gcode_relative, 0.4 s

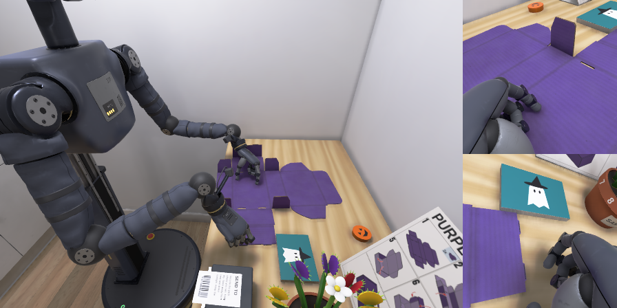R 485 -194 49, -8 14 -99, 84 -52 -14, 28, tips 16 17 107, 16 77 107, 6 44 74, -10 40 66, -21 39 60. L 530 110 16, -14 -45 -88, -94 34 -2, 50, tips 20 -1 124, 16 -88 126, 7 -44 74, -10 -40 65, -21 -39 58. Base. Camera 520 -613 660, -6 82 -57, 100 5 -4

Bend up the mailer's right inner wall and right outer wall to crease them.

T1 G91 G1 X-0.8 Y0.8 Z-34.6 A0.2 B0.3 C0.5 S28.6
T2 G91 G1 X0.0 Y0.0 Z0.0 A0.0 B0.0 C0.0 S48.2
